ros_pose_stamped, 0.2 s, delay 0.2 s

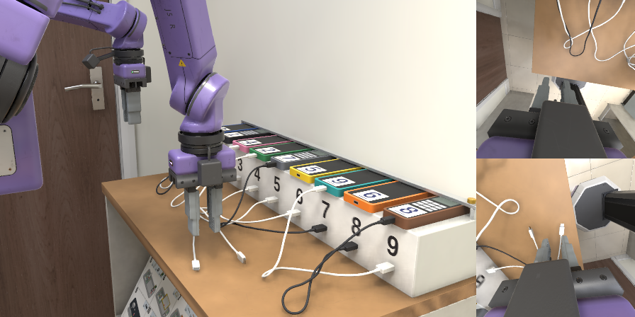R 359 -151 73, 0 -1 -100, -100 10 0, 24. L 370 273 172, 0 0 -100, 0 -100 0, 26. Base. Camera 73 -811 387, 45 85 -27, 88 -47 0
right_pose: {position: {x: 0.3588, y: -0.1513, z: 0.0730}, orientation: {x: 0.672, y: -0.741, z: 0.006, w: 0.004}}
right_gripper: {position: 0.0239}
left_pose: {position: {x: 0.3700, y: 0.2726, z: 0.1721}, orientation: {x: 1.000, y: 0.001, z: 0.001, w: 0.001}}
left_gripper: {position: 0.0257}
base: {forward: 0.0000, left: 0.0000, turn_left: 0.000}

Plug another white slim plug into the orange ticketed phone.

right_pose: {position: {x: 0.3426, y: -0.1557, z: 0.0631}, orientation: {x: 0.614, y: -0.789, z: 0.001, w: 0.001}}
right_gripper: {position: 0.0209}
left_pose: {position: {x: 0.3700, y: 0.2726, z: 0.1721}, orientation: {x: 1.000, y: 0.001, z: 0.001, w: 0.000}}
